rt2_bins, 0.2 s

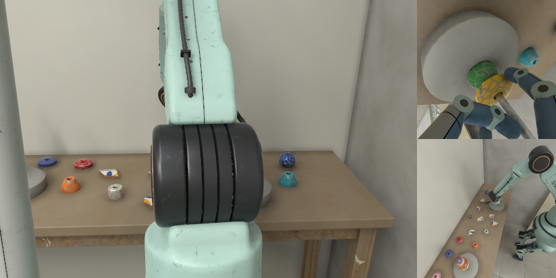R 473 -79 84, 3 -56 -83, 8 -82 56, 53, tips 0 29 102, 32 16 152, -35 17 152. Base. Camera -406 0 514, 93 -1 -37, -1 -100 1

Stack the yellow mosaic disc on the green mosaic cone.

0 128 128 128 128 128 128 139 128 128 128 142 134 129 114 134 128 128 128 128
